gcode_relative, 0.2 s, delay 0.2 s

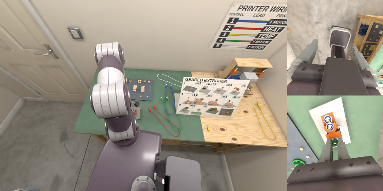R 140 -402 935, 1 1 -100, 2 100 1, 18. L 387 145 1072, 0 0 -100, 0 -100 0, 94. Base. Head -79 58. Camera -47 -69 1699, 10 -52 -85, -98 -18 0

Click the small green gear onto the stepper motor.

T1 G91 G1 X-0.3 Y1.1 Z-5.0 A0.0 B0.0 C0.0 S0.0
T2 G91 G1 X-0.4 Y0.7 Z0.1
